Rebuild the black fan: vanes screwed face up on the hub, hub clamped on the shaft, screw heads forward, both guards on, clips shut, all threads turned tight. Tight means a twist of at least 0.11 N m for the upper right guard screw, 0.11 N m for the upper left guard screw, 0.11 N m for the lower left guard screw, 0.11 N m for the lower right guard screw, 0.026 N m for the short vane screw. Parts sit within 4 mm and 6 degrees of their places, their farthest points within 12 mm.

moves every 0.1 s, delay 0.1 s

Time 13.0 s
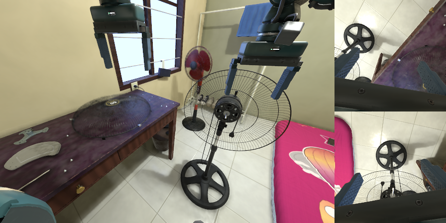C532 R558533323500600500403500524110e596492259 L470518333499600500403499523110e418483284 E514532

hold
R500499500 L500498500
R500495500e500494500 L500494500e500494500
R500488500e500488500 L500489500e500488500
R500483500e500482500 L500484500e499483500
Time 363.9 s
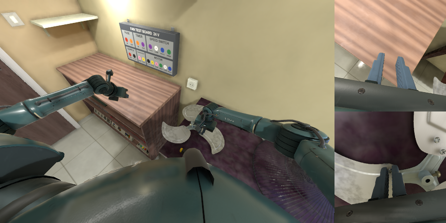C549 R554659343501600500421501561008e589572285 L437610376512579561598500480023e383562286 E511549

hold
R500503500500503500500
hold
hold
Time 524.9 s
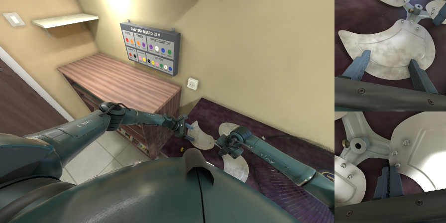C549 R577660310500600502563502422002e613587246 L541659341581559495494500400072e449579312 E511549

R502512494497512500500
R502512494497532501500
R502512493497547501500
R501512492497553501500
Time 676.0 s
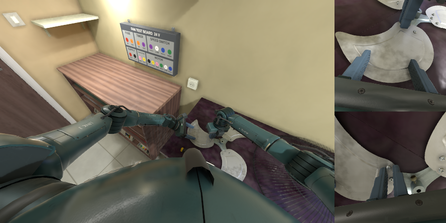C549 R570659336500600500599500512011e598585270 L542658342583555495494499400072e450581311 E511549

R498501513
R497501505
R498502494
R501502488
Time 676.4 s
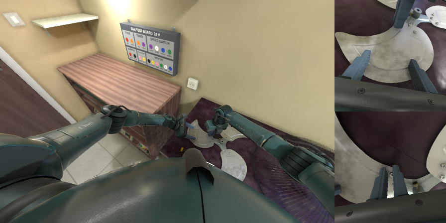C549 R569659339500600500599500512011e595584273 L542658342583555495494499400072e450581311 E511549

R503502491
R505502498
R503502509
R500502515
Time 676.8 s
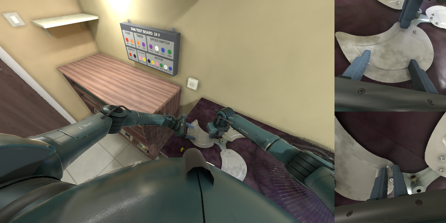C549 R570659336500600500599500512011e598585270 L542658342583555495494499400072e450581311 E511549

R498501513
R497501505
R498502494
R501502488
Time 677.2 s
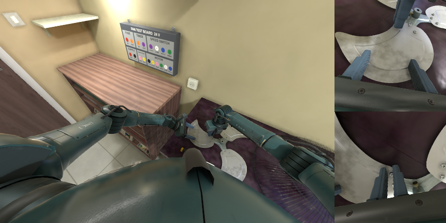C549 R569659339500600500599500512011e595584273 L542658342583555495494499400072e450581311 E511549

R503502491
R505502498
R504502508
R501502515
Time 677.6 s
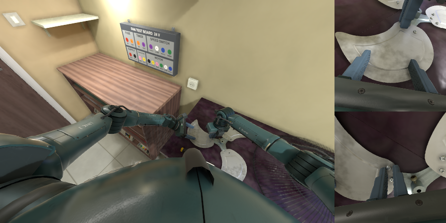C549 R570659336500600500599500512012e598584270 L542658342583555495494499400072e450581311 E511549

R498501513
R497501506
R498502495
R501502488
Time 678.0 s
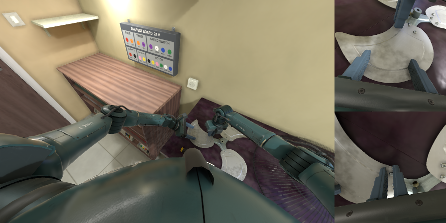C549 R569659339500600500599500512011e595584273 L542658342583555495494499400072e450581311 E511549

R504502491
R505502499
R503502509
R501502515
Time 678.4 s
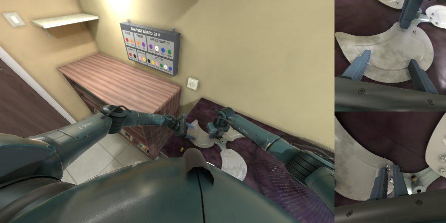C549 R570659336500600500599500512011e598584270 L542658342583555495494499400072e450581311 E511549

R500501514
R499501507
R500502500
R501502495
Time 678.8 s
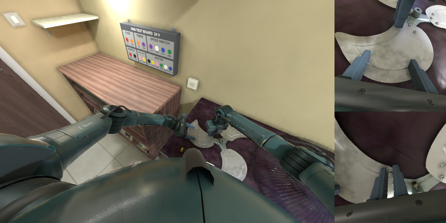C549 R569659340500600500599500512011e595584273 L542658342583555495494499400072e450581311 E511549

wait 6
R500502501
hold
hold
R500502501500500500495
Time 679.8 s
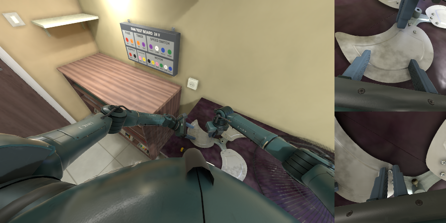C549 R570659338500600500599500512011e597584272 L542658342583555495494499400072e450581311 E511549

hold
hold
hold
R501502501499511500497
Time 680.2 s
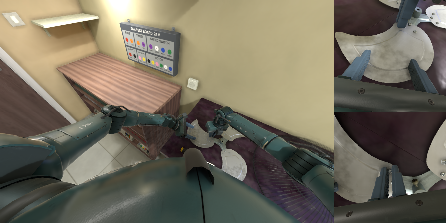C549 R569659338500600500599500512008e597584271 L542658342583555495494499400072e450581311 E511549

R501502501499532500500
R501502502499547501500
R501502502499552501500e493510495
R501502502499553500500
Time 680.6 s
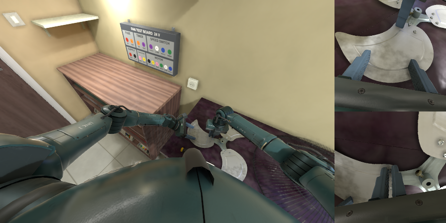C549 R570659338499600500594500465007e596586271 L542658342583555495494499400072e450581311 E511549

R501502502499553500500
R501502502499541500500
R501502502500521500500
hold
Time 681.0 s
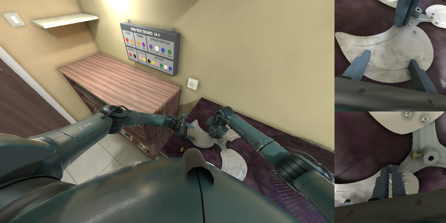C549 R570659338500600499553500415007e593589269 L542659342583555495494499400072e450581311 E511549

hold
hold
R500502502500500500504
hold
hold
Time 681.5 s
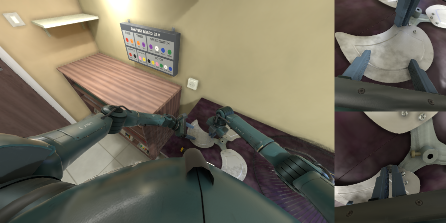C549 R570659338500600500551500414010e593590269 L542659342583555495494499400072e450581311 E511549

hold
hold
hold
R501502501
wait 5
R501503501
hold
hold
R501502501
R501501501499496500500
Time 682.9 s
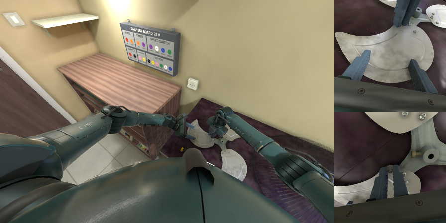C549 R570659338500600500551500414011e593590269 L542659342583555495494499400072e450581311 E511549

R501501501500476500500
R500502502500455500500
R500502502500443500500
R501501502500442500500
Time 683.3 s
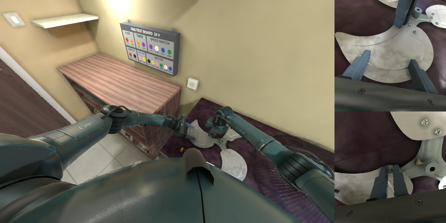C549 R570659338500600500583500444012e594588270 L542659342583555495494499400072e450581311 E511549

R501502501500441501500
R500501501500441501500
R500502501500441500500
R500502502501442500500
